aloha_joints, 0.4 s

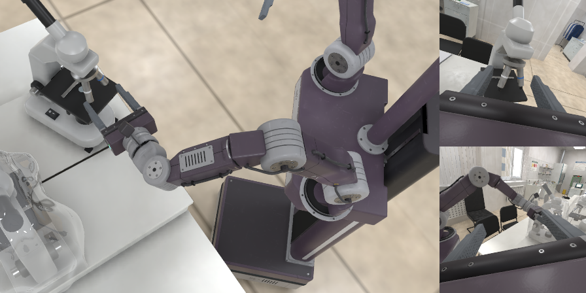R joints 36 18 99 71 111 39, 388 -141 479, 14 98 -11, 95 -10 31, 110. L joints 15 41 85 93 58 64, 654 118 331, 66 -70 -27, -70 -70 11, 74. Torso joints 765. Camera 474 710 1392, -9 -45 -89, -97 -15 17
[0.265, 0.719, 1.483, 1.625, 1.018, 1.111, 0.67, 0.626, 0.314, 1.733, 1.232, 1.945, 0.689, 1.00, 0.765]

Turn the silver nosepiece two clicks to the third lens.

[0.222, 0.757, 1.430, 1.642, 0.979, 1.128, 0.67, 0.625, 0.318, 1.729, 1.233, 1.945, 0.690, 1.00, 0.765]
